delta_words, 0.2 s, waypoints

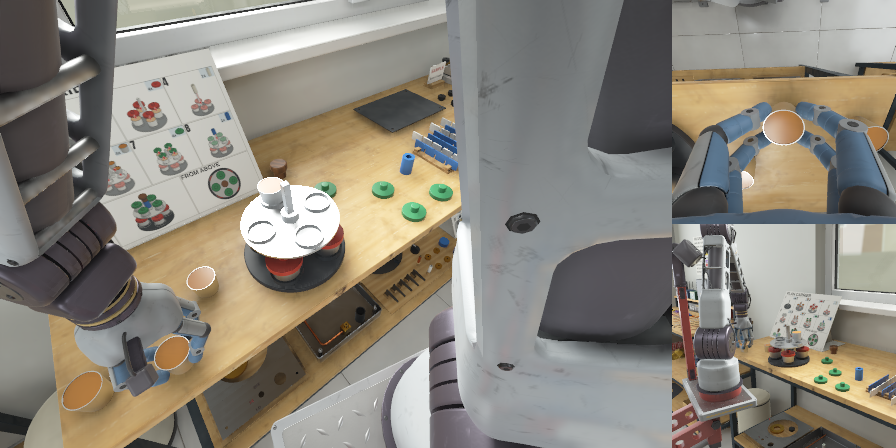R -225 420 137, 0 100 0, -80 0 -61, 26, tips 19 -21 146, 18 21 145, -18 20 146, -18 -21 146. Base. Camera 462, 0 74 67, 100 0 0

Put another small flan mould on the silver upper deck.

R right 44 up 54 away 48 tipaway 0 close 14t500505498i500492498m500492498r500508497 B500500500
